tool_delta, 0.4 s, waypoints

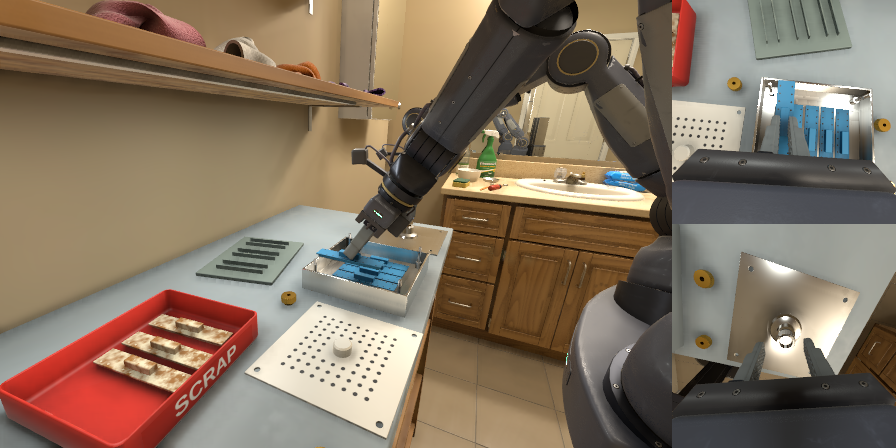R 206 221 812, 0 100 0, 8 0 100, 52. L 39 220 523, -49 84 23, 42 0 91, 11. Base. Camera 301, 1 31 95, 100 -3 0

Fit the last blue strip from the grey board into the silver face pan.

R500500500 L475492498499499502489
